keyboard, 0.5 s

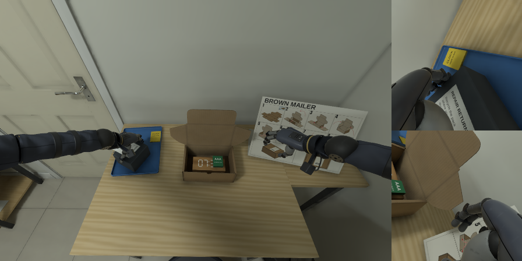R 307 525 380, -4 96 27, -61 -24 75, 50, tips 15 14 124, 24 79 125, 6 79 125, -10 40 66, -21 39 59. L -302 647 453, -20 98 3, -45 -7 -89, 96, tips 15 23 118, 21 -110 121, 4 -109 124, -13 -108 121, -28 -104 102. Base. Head 0 48. Camera 716, 0 74 67, 100 0 0

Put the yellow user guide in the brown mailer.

R> x1 L> d1 w2 q21 thumb -1 -7 1 index 1 4 0 middle 0 2 -1 ring 1 2 0
